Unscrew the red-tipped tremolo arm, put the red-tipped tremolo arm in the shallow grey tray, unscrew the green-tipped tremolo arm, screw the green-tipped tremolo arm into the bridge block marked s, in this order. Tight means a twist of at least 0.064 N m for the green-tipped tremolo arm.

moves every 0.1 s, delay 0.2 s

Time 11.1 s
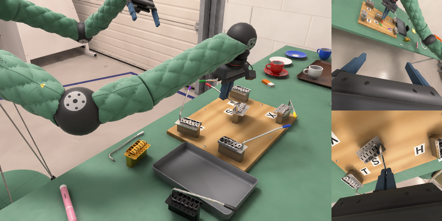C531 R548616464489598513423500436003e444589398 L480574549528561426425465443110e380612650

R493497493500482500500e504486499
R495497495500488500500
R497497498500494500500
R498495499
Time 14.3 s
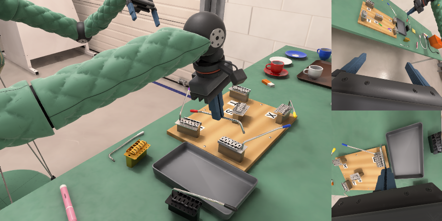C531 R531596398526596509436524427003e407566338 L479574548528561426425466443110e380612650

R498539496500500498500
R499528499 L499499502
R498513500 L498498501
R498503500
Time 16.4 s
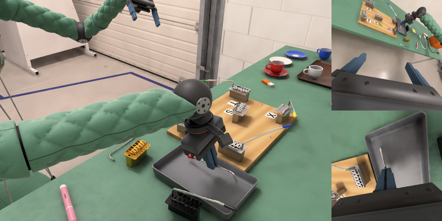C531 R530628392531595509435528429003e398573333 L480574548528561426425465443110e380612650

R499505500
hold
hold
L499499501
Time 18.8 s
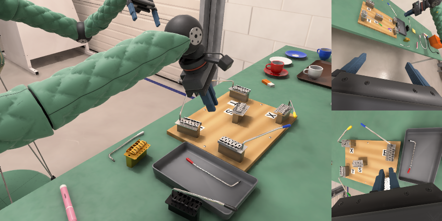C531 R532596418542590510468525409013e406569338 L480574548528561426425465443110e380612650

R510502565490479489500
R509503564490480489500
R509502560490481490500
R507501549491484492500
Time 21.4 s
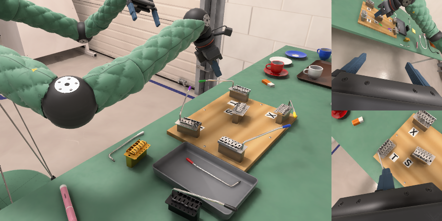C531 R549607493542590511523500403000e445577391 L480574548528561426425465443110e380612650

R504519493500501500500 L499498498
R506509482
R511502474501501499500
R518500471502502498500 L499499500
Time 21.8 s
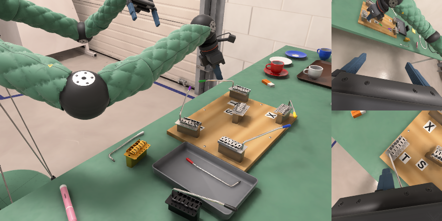C531 R552616500538592509523500403000e448580400 L480574549528561426425465443110e380612650

R532499475503503495500
R545498484504503492500
R549498505504503490500
R544497524504503489500 L499499501
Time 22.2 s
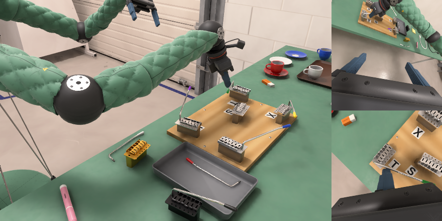C531 R560617490541591510520502402000e446580396 L479574549528561426425466443110e380612650

R527497542503503491500
R507497548503504494500 L498498500
R484496549502503499500 L498497500
R466497538501503504500
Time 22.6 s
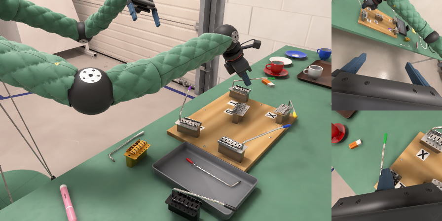C531 R578618497553584513516505401000e451580409 L480575549528561426425465443110e380612650

R453498519500503509500 L498498499
R448499497499503511500
R455499474499503511500
R469499459500503509500
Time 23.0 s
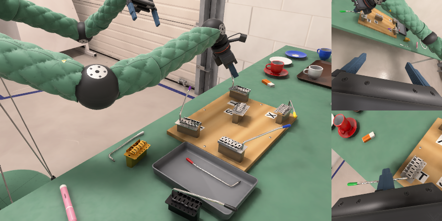C531 R567617513550586512511507401000e451581415 L479574549528561426425465443110e380612650

R491498451501504506500
R511499451502504502500
R532499463503503497500 L500499500
R546499479503503492500
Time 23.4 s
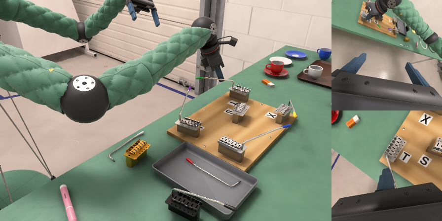C531 R554617499540591509505508400000e447582400 L479574549528561426425465443110e380612650

R549498504503503490500
R543497523504503489500
R528496540504503491500
R508496549503503494500 L498498501
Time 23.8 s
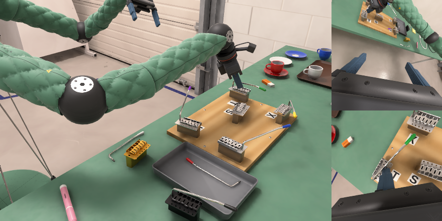C531 R571617490547587511502512401000e448582402 L480574548528561426425465443110e380612650

R485496551502503499500
R466497539501504504500
R455497521500503508500 L498498499
R453498503499503510500
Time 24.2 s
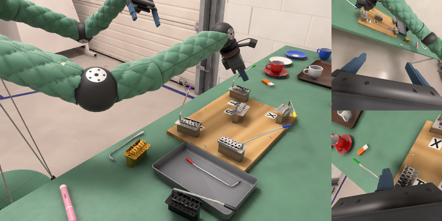C531 R576617507554583513498517401000e451583416 L480574549528561426425465443110e380612650

R463498489499502509500
R473499484500502507500
R482500482500501505500
R489500485500501504500
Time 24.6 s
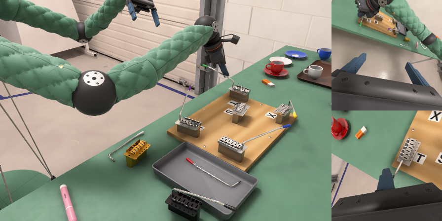C531 R559617512545589510492515401000e450584412 L479574549528561426425465443110e380612650

R494498490
L499498500
hold
hold
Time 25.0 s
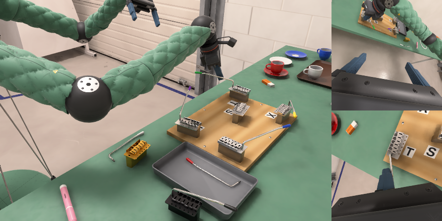C531 R553617506540591509489515402000e448585406 L480574549528561426425465443110e380612650

hold
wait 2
R499499499
hold
hold
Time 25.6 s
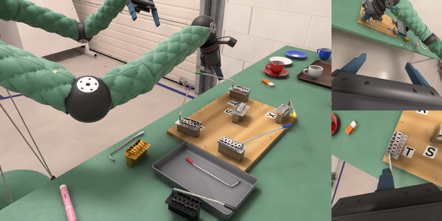C531 R553617505540591509489515402000e448585406 L480574549528561426425465443110e380612650

hold
R500485508500500500528
R500474514500500503500
R496477503500499520500
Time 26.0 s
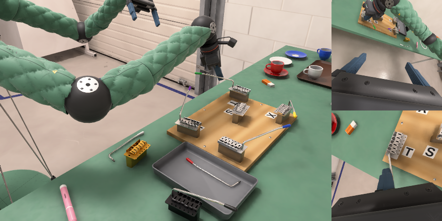C531 R553617505540591509489515402000e448585406 L480574549528561426425465443110e380612650

R492489486500498536500
R490499481501498539500
R490509485501498531500
R491515492501499518500
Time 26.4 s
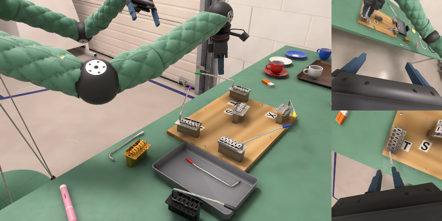C531 R552609505506599510487511401028e453578416 L480574549528561426425465443110e380612650

R494514498
R496508500
L498498499
hold
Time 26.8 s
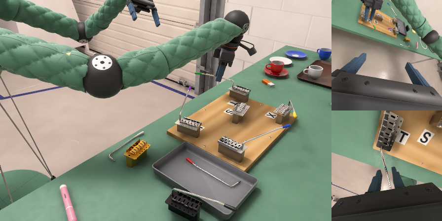C531 R549616502484598511486509401028e454577424 L480574549528561426425465443110e380612650

hold
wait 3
R499499498
hold
hold
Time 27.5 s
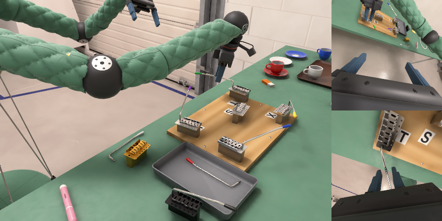C531 R549616502484598511486509401028e454578424 L479574549528561426425465443110e380612650

hold
R497498500500500500472
R497498501500501500500
hold
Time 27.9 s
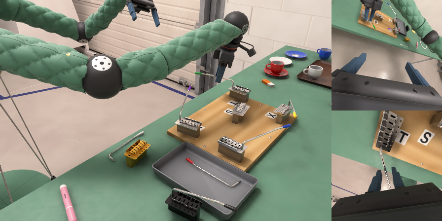C531 R549616502484598511486509401028e454578424 L479574549528561426425465443110e380612650

R498498499500500500500
R498498497500496500500
R498498495500491500500
R498498491500485500500
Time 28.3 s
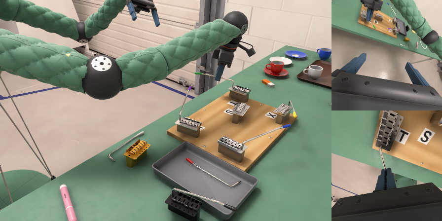C531 R549616502484598511486509401003e454578423 L479574549528561426425465443110e380612650

R499498488500479500500
R500498486500475500500
R501497485500473500500
R503497486500474499500
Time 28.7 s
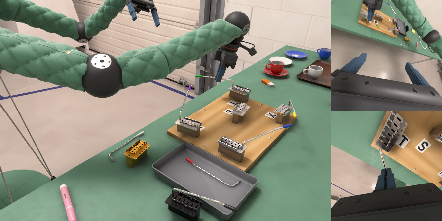C531 R549616498481598507511509401003e454576423 L479574549528561426425465443110e380612650

R503497488500477499500
R503497491500482499500
R502498494500488500500
R500497497500494500500
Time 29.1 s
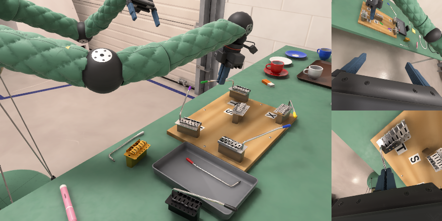C531 R550616493481598500546509412003e455573422 L479574549528561426425465443110e380612650

R499496499
hold
hold
hold
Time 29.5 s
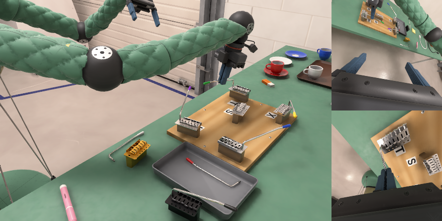C531 R551615492481598498553509415003e455571422 L479574549528561426425465443110e380612650

hold
hold
R498498500
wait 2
R499491500
R499481500
R498465500
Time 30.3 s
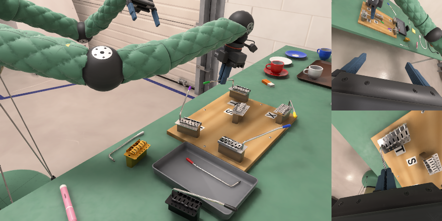C531 R551615492481598498552509415003e455571422 L479574549528561426425465443110e380612650

R498456495e505470506
R495461474e502463484
R492473451e496471465
R490487437e491482456
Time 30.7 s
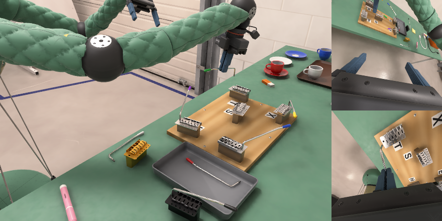C531 R551601491481598498553508415003e456564421 L479574549528561426425465443110e380612650

R489496434e489495458 L500499498
R489500434e486504460 L500499499
R490501437e487504465
R491508450
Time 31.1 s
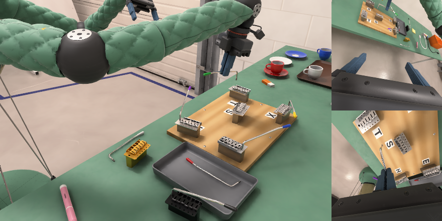C531 R547596465481598498553509415003e451555399 L479574549528561426425465443110e380612650

R492516462
R495523481
R498527493 L499499502
R499523500
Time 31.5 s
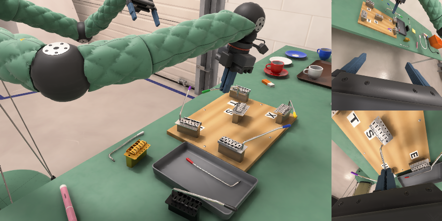C531 R544602445481598498552509415003e444557383 L480574548528561426425466443110e380612650

R498517500
R498507501
L498498500
R498498501
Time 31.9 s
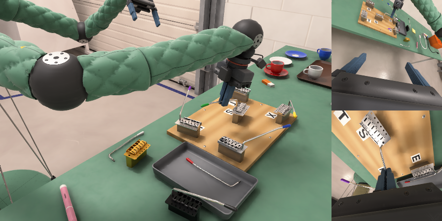C531 R544611444481598498552509415003e443561381 L480574549528561426425465443110e380612650

hold
R499498500
hold
R499497501
R499497502
hold
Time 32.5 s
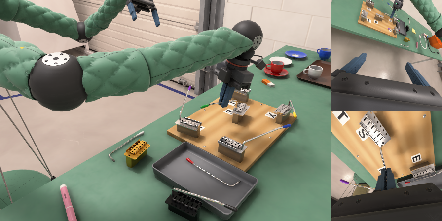C531 R543612444481598498552509415003e443561381 L480574548528561426425465443110e380612650

hold
hold
R499499500
R500500500
R501501500
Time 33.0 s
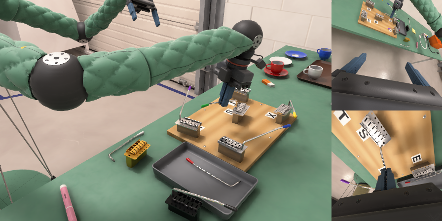C531 R544611444481598498552509415003e443561381 L480574548528561426425465443110e380612650

R501502500500501501500
R500503500
R499502501500500500500
R499502501
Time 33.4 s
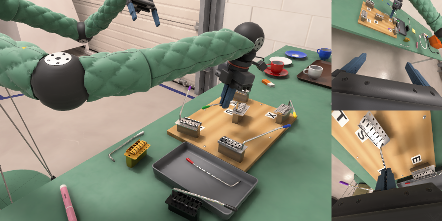C531 R545613444480598499552510415003e444562382 L480574548528561426425465443110e380612650

R499501501
R499501501
R499501501
hold
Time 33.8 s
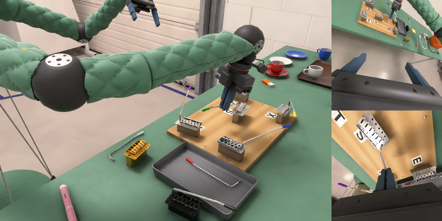C531 R545614444480598499552509415003e444562382 L480574548528561426425466443110e380612650

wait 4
R498499501
R498500501
R499501501
R499501501
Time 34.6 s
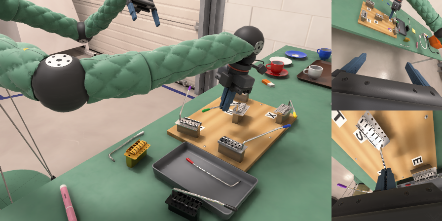C531 R545615444480598499552509415003e444563382 L480574548528561426425465443110e380612650

hold
R499500501
hold
hold
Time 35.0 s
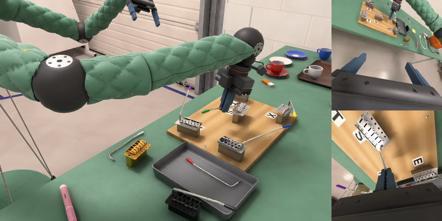C531 R545616444480598499552509415003e444563383 L480574548528561426425466443110e380612650

R498500501500501500500
R496500505500509500500
R494500510500519500500
R494500517500532499500
R494500523500543499500
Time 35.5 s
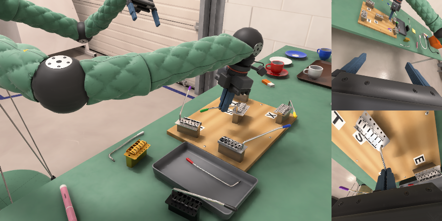C531 R544616445480598500544509411003e444564382 L480574548528561426425465443110e380612650

R498500526500548500500
R502500525501547500500
R504500521501539500500
R504499514501527500500
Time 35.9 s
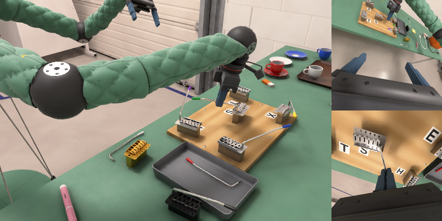C531 R543616454484598511484509402003e443566381 L480574548528561426425466443110e380612650

R502497507500514500500
R500495503500505500500
R499494501
hold
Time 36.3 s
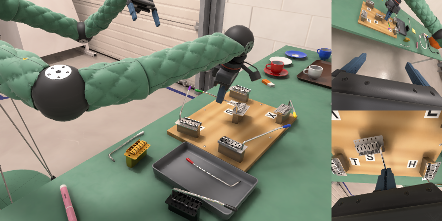C531 R544616459488598516453509412003e443568382 L480574548528561426425465443110e380612650

hold
R499495500500500499512
hold
R499490500
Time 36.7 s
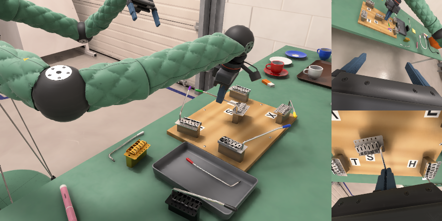C531 R544616459489598516452509413003e443568382 L480574548528561426425465443110e380612650

R499488499
R501486498
R501487498
R500491500
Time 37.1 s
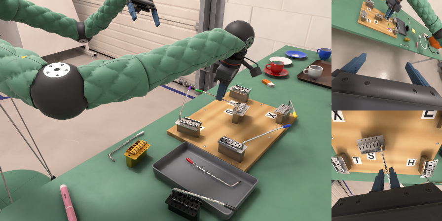C531 R544612459489598516452509413015e443567382 L480574548528561426425466443110e380612650

hold
hold
R498498500
R498498499500500499484
R498498496497501490500
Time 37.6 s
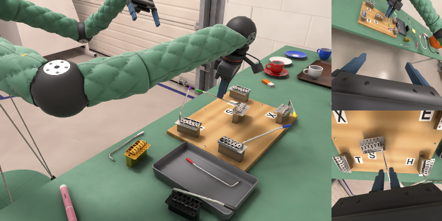C531 R545610459489598516452509413015e443565382 L480574548528561426425465443110e380612650

R498498491494501480500
R497500484491502469500
R497503483490503464500
R499512494493501474500
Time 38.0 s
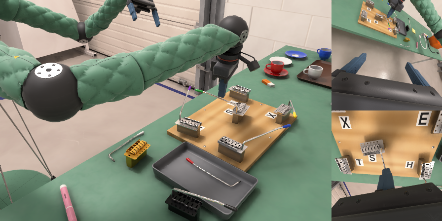C531 R545610456504599512453512413000e439565375 L480574548528561426425465443110e380612650

R503520506497500488500
R507516517499499497500
R511506522499497498500 L500500501
R520499527498495496500
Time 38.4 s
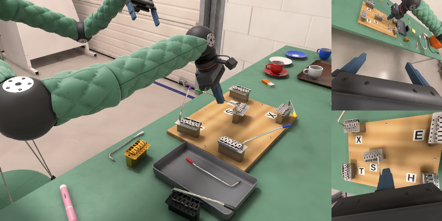C531 R545615454539592502457520412000e432567364 L479574549528561426425466443110e380612650

R530497525497494493500
R542497514496492490500e519501533
R549497496495491488500
R542496475495491489500 L499499500
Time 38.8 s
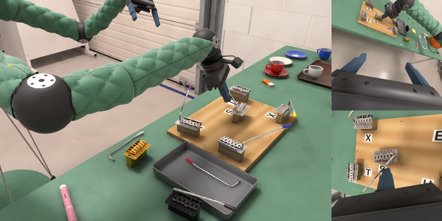C531 R554617463544590502464519409000e438569374 L480574548528561426425465443110e380612650

R529497458495491492500 L499499499
R506497449495492497500
R484497452495492503500 L498497501
R463498464494491507500 L498498501
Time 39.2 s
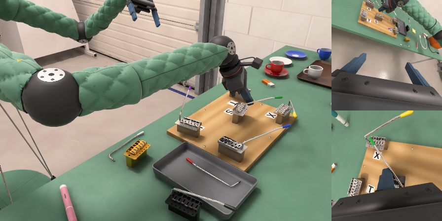C531 R572617455556583502479517404000e439568376 L480574548528561426425465443110e380612650

R450498481494491510500e485491476
R448499507495491511500e493493489
R456498528495491510500
R472500545495491506500 L500499502
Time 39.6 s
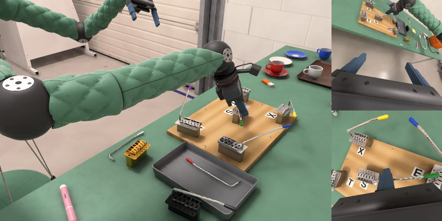C531 R559617440548587502491507401000e430565362 L479574548528561426425466443110e379612650

R493499551495491502500 L500499501
R517499549496490497500
R536498537496491492500
R547498516496491489500
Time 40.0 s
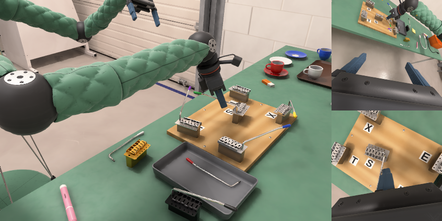C531 R547617455541591501504500400000e434564366 L480574549528561426425465443110e380612650

R549497493495491488500 L498498500
R539497470495491490500e505499508
R523497457495492494500 L498498500
R501496449495492499500
